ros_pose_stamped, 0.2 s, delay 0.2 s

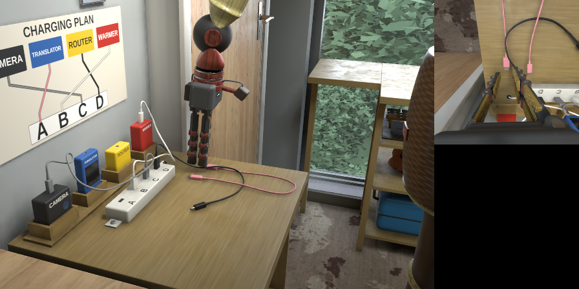R 659 141 36, 10 0 -99, 2 100 0, 30. Base. Camera 378 1036 457, 24 -89 -39, -96 -26 1
pose: {position: {x: 0.6589, y: 0.1410, z: 0.0357}, orientation: {x: 0.008, y: 0.999, z: -0.001, w: 0.051}}
gripper: {position: 0.0301}
base: {forward: 0.0000, left: 0.0000, turn_left: 0.000}

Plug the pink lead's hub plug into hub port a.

pose: {position: {x: 0.6732, y: 0.1404, z: 0.0277}, orientation: {x: 0.020, y: 0.998, z: 0.000, w: 0.055}}
base: {forward: 0.0001, left: 0.0000, turn_left: 0.000}
